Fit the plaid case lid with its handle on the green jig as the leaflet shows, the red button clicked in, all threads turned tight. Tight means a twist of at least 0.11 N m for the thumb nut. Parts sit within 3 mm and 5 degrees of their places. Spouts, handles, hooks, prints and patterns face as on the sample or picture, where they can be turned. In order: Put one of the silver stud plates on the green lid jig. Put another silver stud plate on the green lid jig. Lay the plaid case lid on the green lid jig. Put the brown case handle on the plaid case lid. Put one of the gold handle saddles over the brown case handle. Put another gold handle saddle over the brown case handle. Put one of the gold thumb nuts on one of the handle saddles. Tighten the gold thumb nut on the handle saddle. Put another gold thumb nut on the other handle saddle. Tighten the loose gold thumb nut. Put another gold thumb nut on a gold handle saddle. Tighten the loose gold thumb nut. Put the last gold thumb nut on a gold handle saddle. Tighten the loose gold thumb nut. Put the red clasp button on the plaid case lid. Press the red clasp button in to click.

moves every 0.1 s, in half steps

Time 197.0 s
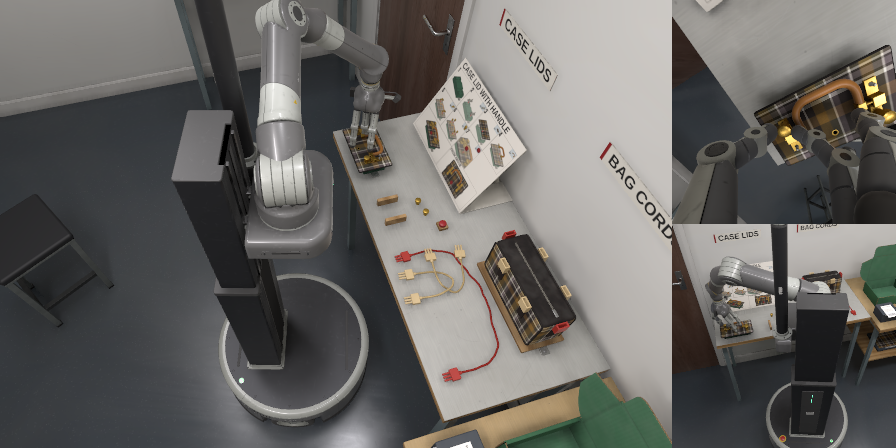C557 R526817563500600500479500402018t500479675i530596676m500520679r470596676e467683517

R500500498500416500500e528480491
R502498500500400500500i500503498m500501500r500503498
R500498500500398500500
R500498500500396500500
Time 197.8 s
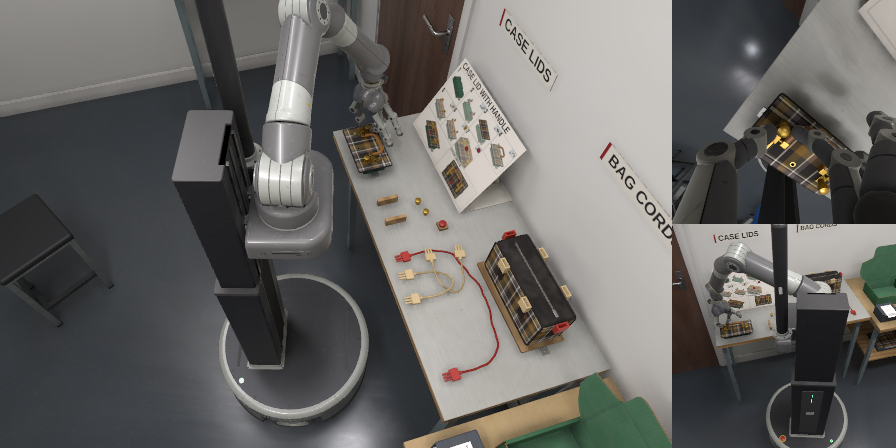C557 R527816563500600500580500440020t500478675i530612666m500521679r470611667e481675513

Rt500499501i500510493r500511492
Rt500502501i500511491m500495500r500512491
R500500498t500504501m500494500
Rt500505500m500494499
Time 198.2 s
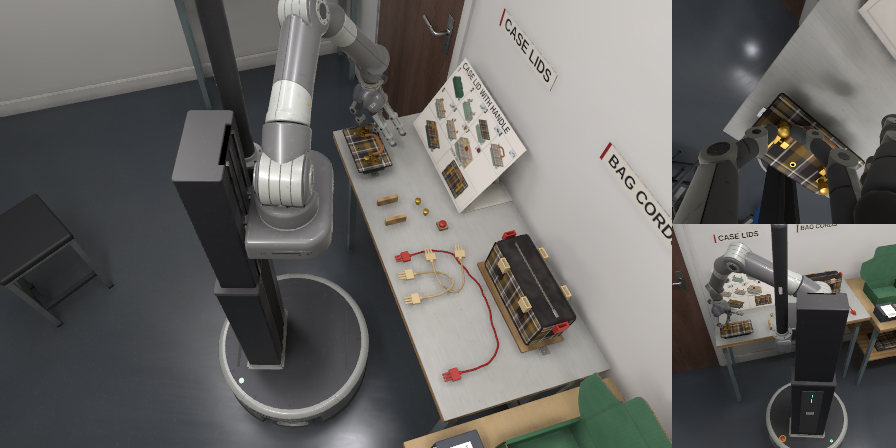C557 R527816563500600500580500439016t500479676i530623658m500518679r470623658e481675513

Rt500501500m500497499
Rt500506497i500497502m500489495r500499501
Rt500511495i500493506m500480491r500495504
Rt500515493i500493506m500475488r500492507
Ri500492506m500476489r500493506
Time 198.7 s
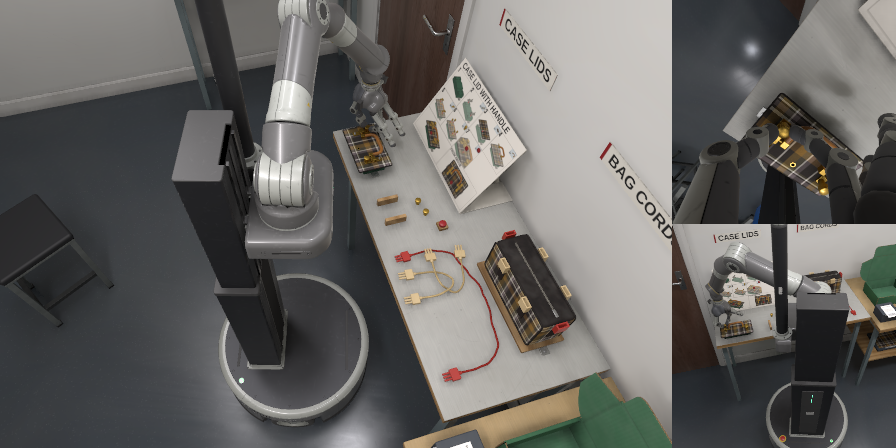C557 R527817563500600500579500439013t500481675i530619661m500517678r470620661e481675513

R498498500500504500500t500514494i500492506r500492506
R500498500500522500500i500492505r500491506
R500498500500538500500i500492505r500493505
R500498500500528500500i500492505r500492505
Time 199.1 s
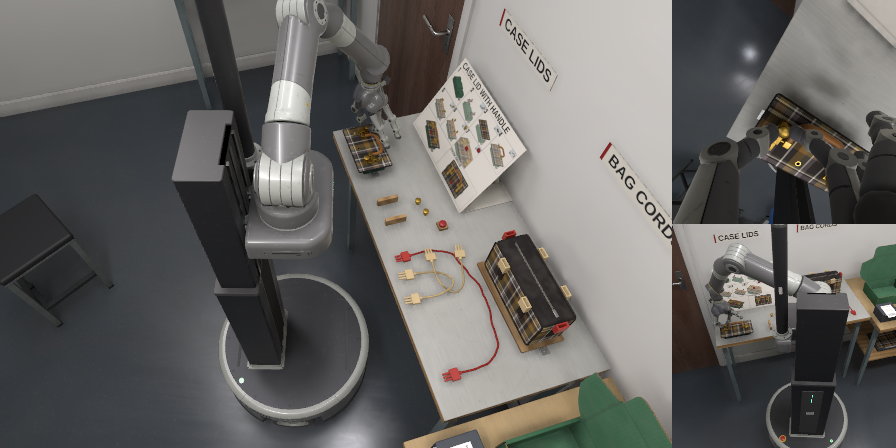C557 R527816563500600500569500428012t500481675i530609668m500517678r470610668e479676513

Ri500492505r500492505
R498498500500502500500i500492505r500494503
Ri500491504r500496502
R498500498500504500500i500493504r500496502
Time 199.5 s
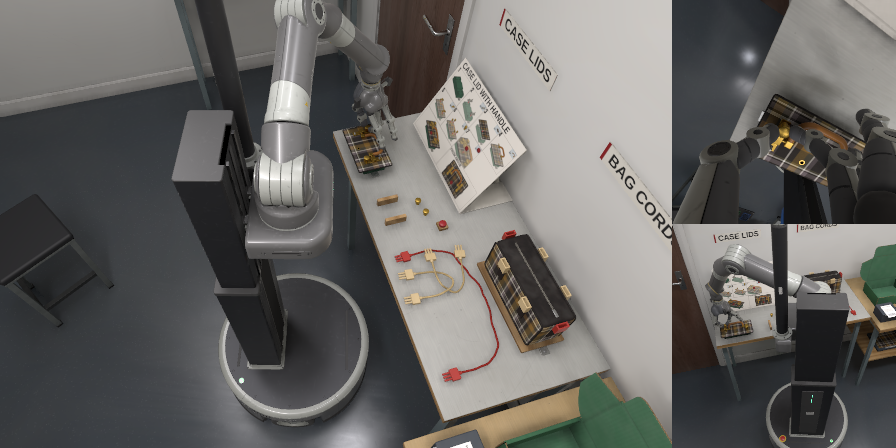C557 R527816563500600500566500425012t500482675i530601673m500517678r470603673e479676514

R498500498500522500500i500495502r500495502
R498500500500540500500
R498498500500530500500r500496502
hold
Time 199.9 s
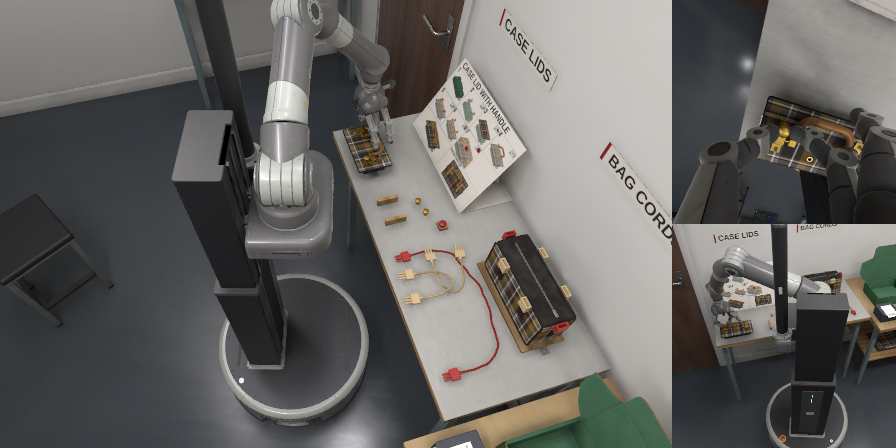C557 R527816563500600500550500413012t500482675i530594676m500517678r470597675e476677514

hold
R498500500500522500500
R498500500500542500500
R498500500500530500500
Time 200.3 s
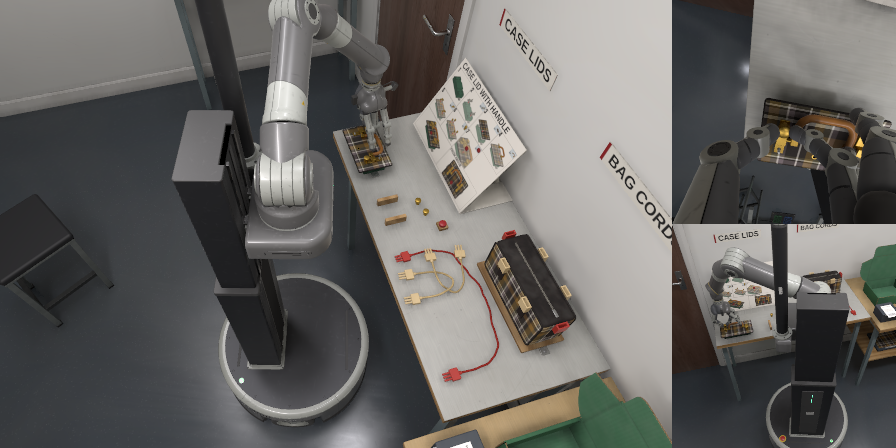C557 R527816563500600500536500407011t500482675i530594676m500517678r470596676e475678515

hold
R496500498500502500500
hold
Rt500509497m500482493r500499500
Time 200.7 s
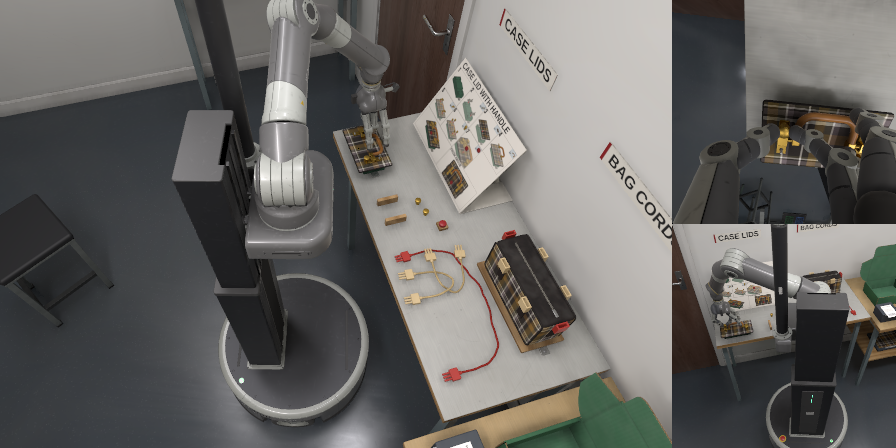C557 R527816563500600500532500405011t500482675i530594676m500517678r470596676e474678515

Rt500503499m500494498
Rt500499500m500501500r500501500
Rt500498500m500502500r500501500
Rt500497500m500502500
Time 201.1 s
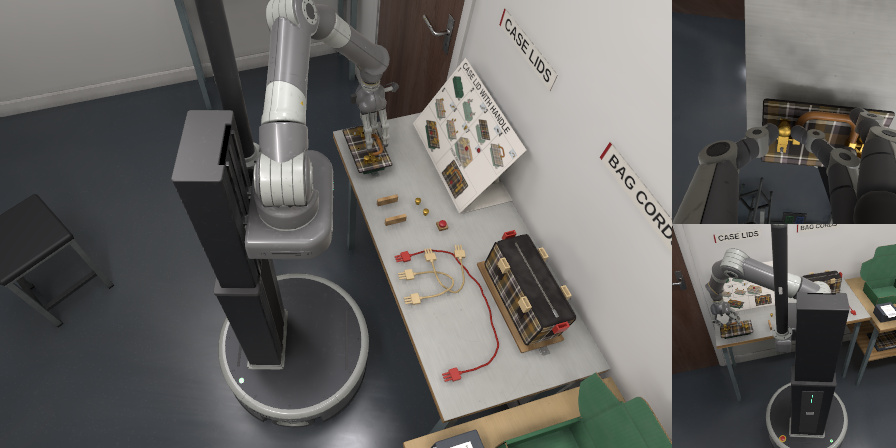C557 R527816563500600500531500405015t500481675i530594676m500519679r470596676e474678515

Rt500498500
R502498500
R502484500t500501500
R500468500t500501500
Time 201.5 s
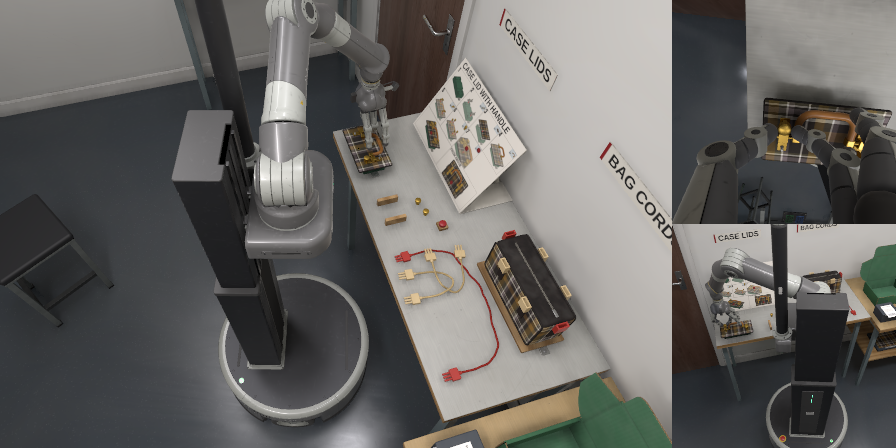C557 R527814563500600500531500405018t500479675i530594676m500520679r470596676e474677515

R500464498t500499500i500511494r500511494
R500470498i500520489m500501500r500516490
R500484500t500498501r500516490
Rt500498501i500514491r500516489
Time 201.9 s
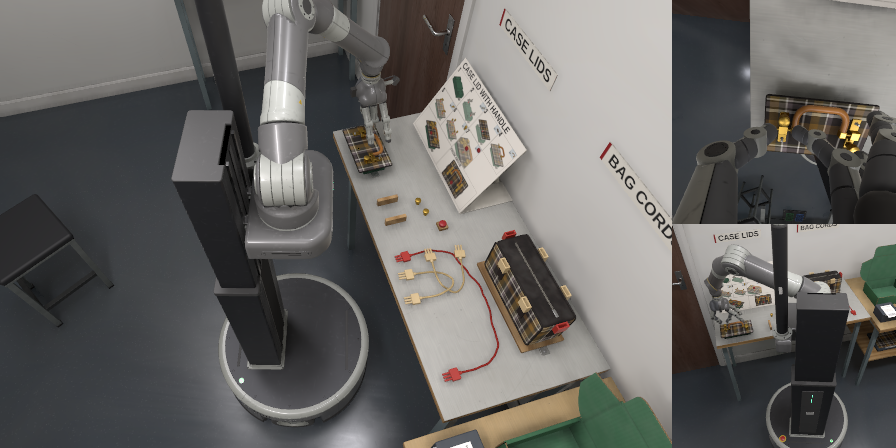C557 R526809562500600500531500405019t500478675i530611667m500521679r470610668e472673513

Ri500512491r500512491
Ri500510492r500510492
R504500496500498500500t500496500m500503499
R512498480500484500500
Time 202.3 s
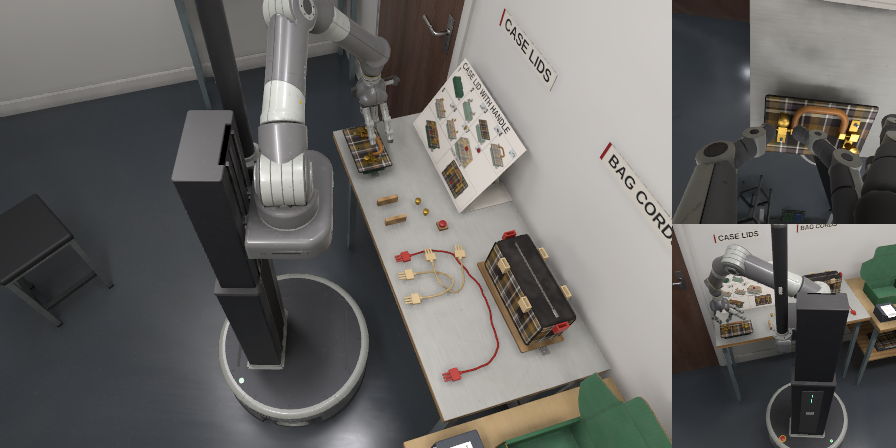C557 R527809562500600500534500406023t500476676i530623658m500522678r470624658e473674513

R521498460500466500500m500503500
R531498439500450500500i500501499
R539496429500438500500e549462471
R541496425500432500500
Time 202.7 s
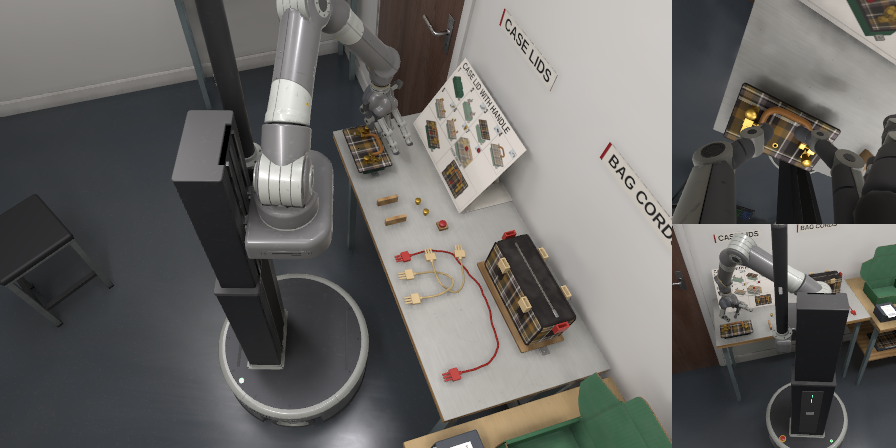C557 R533808550500600500564500423027t500474676i530624657m500524678r470624657e481666508

R539498423500432500500
R541498423500434500500
R541498423498434500500
R541500423498434500500
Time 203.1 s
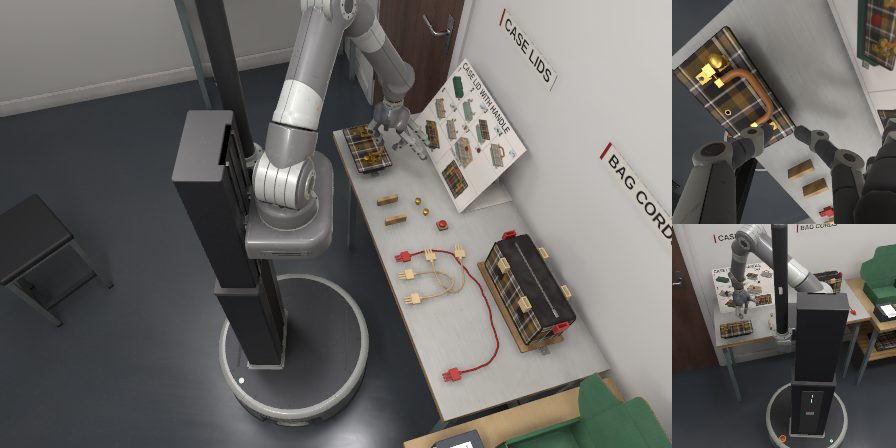C557 R543808531500600500596500472027t500474676i530625657m500524678r470624657e496659499

R541500425500434500500
R541502423500432502500
R541504423498432502500
R541506423498434500500
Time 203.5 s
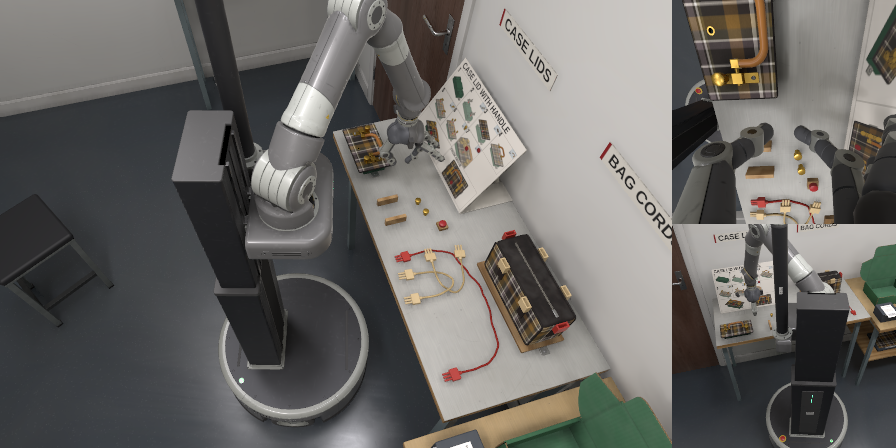C557 R552809515500600500597500524028t500474676i530625657m500524678r470624657e510655487

R541506425500434500500
R541508423500434500500
R541510423500434500500
R541512425500434500500
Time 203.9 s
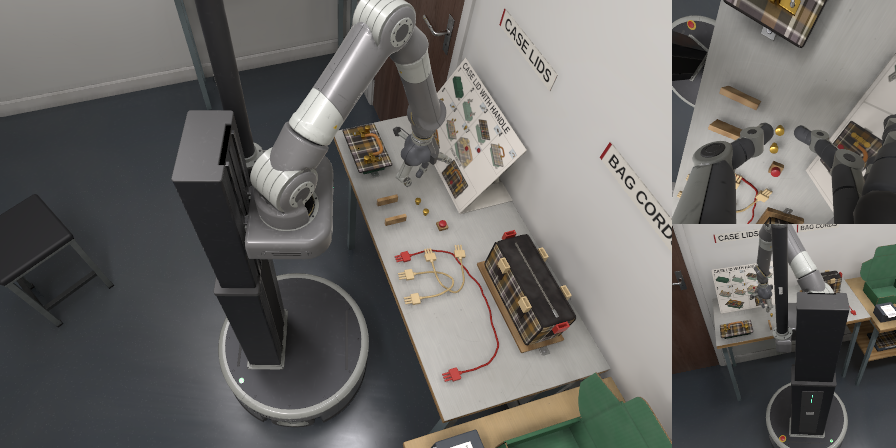C557 R562811498500600500572500569028t500474676i530625657m500524678r470624657e523653474

R539512425500434500500
R539514423500434500500
R539518427498438500500
R527528451498458500500
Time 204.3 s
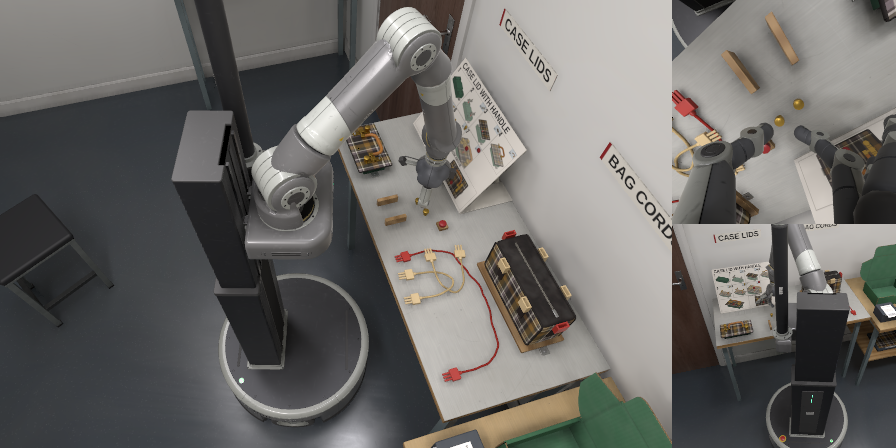C557 R570815482500600500532500595028t500474676i530625657m500524678r470624657e535655460

R514536478500480500500
R504526494
R500508498
R498498500500500500500
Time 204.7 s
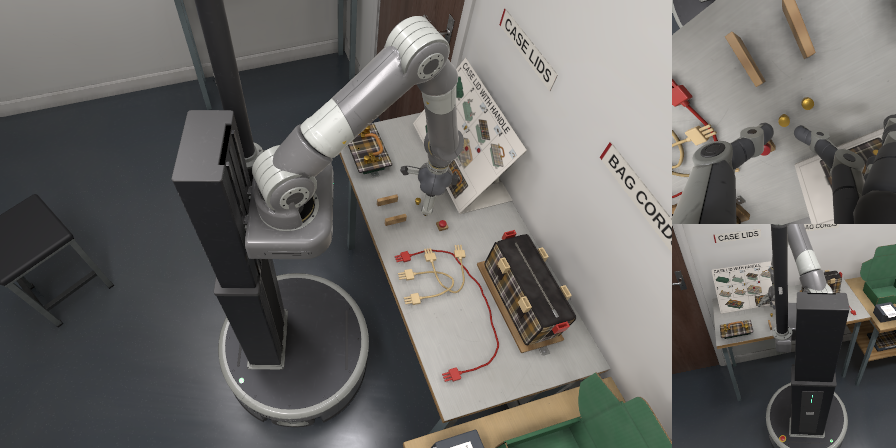C557 R571819480500600500527500596028t500474676i530625657m500524678r470624657e539659459

hold
R500500500
R500504500
R500518500
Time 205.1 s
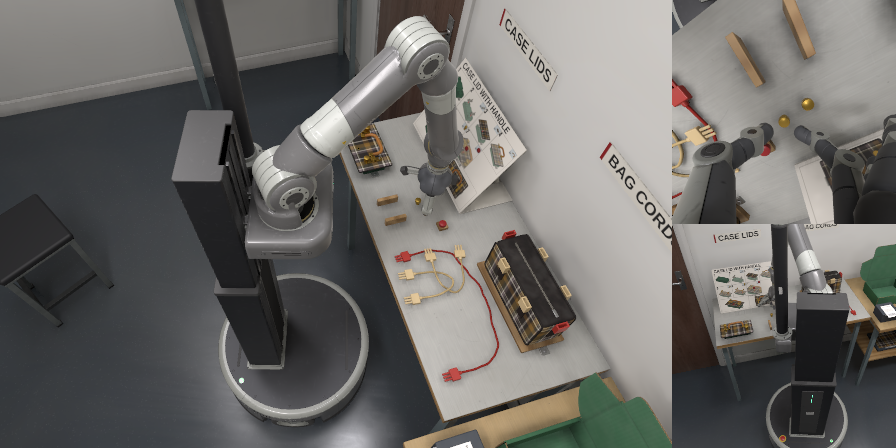C557 R571820480500600500527500596028t500474676i530625657m500524678r470624657e539659459

R502534500
R502538500
R500534500500500498500
R500518500
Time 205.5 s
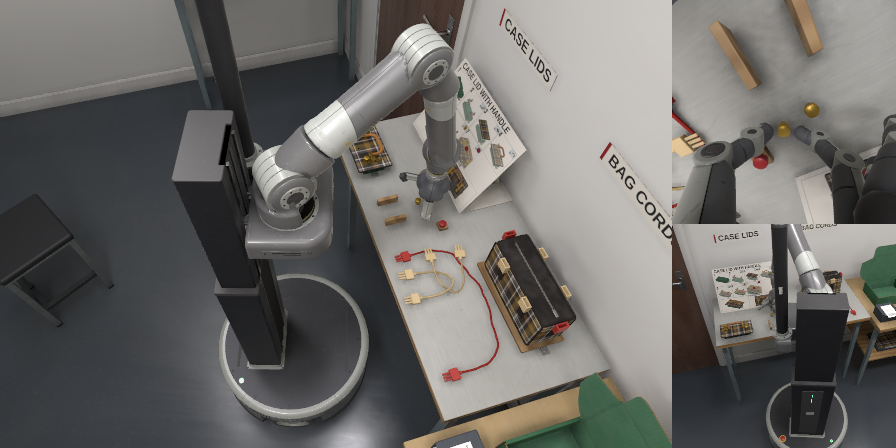C557 R571828480500600500527500596028t500474676i530625657m500524678r470624657e543665461

R500504500
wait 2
Rt500504500m500496500
Rt500505500m500495500
Rm500495500
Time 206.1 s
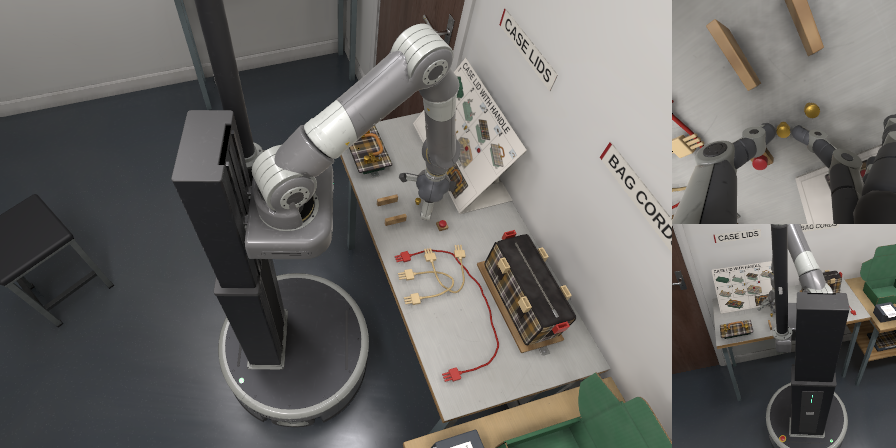C557 R571828480500600500527500596021t500477676i530625657m500521678r470624657e543665462

Rt500505500m500495500
Rt500505500m500495500
Rt500502500m500495500
Rt500502499i500499501m500495498r500499501
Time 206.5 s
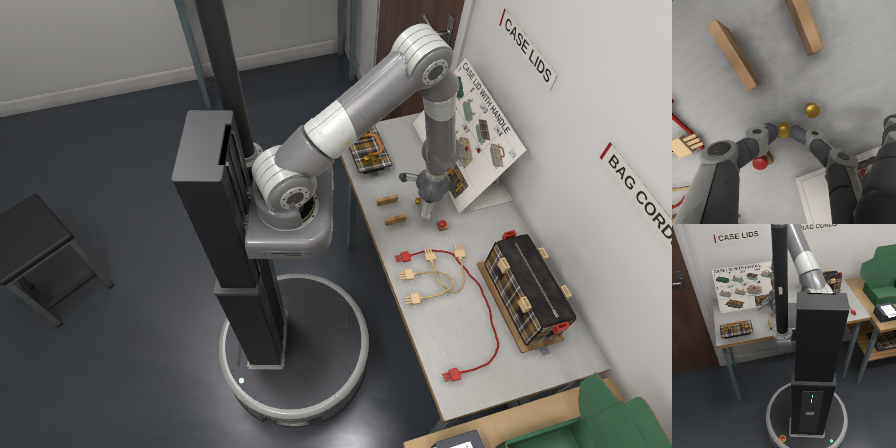C557 R571827480500600500527500596015t500479676i530625657m500518679r470624657e543665462

Rt500506497i500494505m500489495r500494505
Rt500509496i500493506m500485493r500493506
Ri500492506m500487494r500492506
Rt500510497i500492506m500486495r500492506
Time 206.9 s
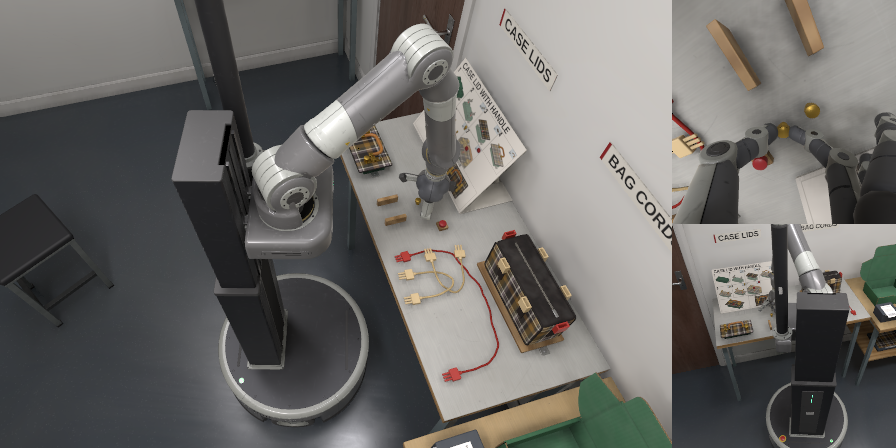C557 R571828480500600500527500596013t500480675i530617663m500516678r470616664e543665462

Ri500492506r500492506
Ri500492505r500492505
R500498500i500492505r500492505
R500486500i500492505r500492505
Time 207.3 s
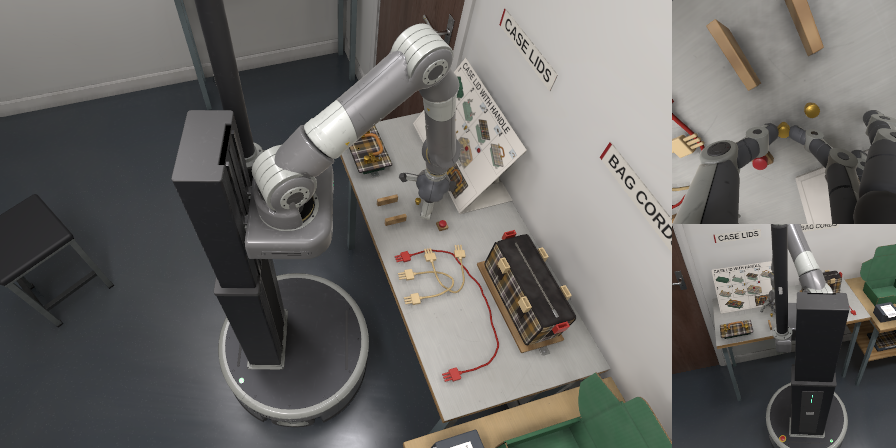C557 R571827480500600500527500596013t500480676i530608669m500517678r470607670e543665462

R500474500i500492505r500492505
R500466500i500492504r500492504
R498466498i500493504r500495502
R500478498i500494503r500497501
